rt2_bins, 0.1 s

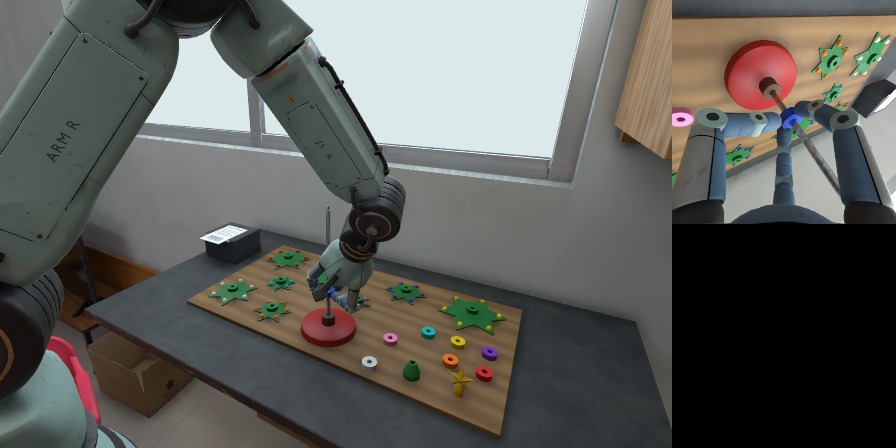R 433 -55 104, 19 50 -85, 32 79 53, 20, tips 0 -12 132, 19 11 148, -18 10 147. Base. Camera -35 -435 482, 73 58 -36, 62 -78 0

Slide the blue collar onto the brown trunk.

0 127 129 118 128 128 128 246 128 128 128 128 128 128 128 128 128 128 128 128
